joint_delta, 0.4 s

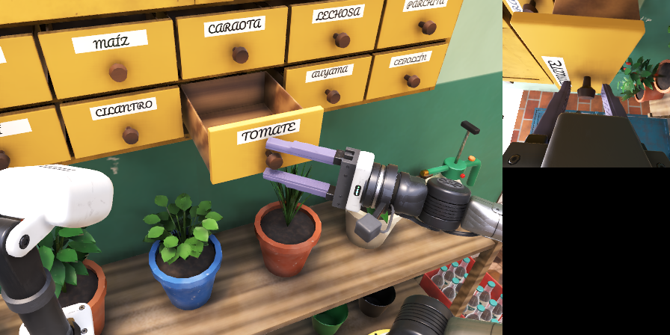R joints -33 -59 22 130 109 15 -17, 201 200 1296, 68 73 2, -1 4 -100, 44. Camera -232 421 1662, 72 -31 -62, -38 -93 2

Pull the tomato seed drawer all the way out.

R503490492511495498507536
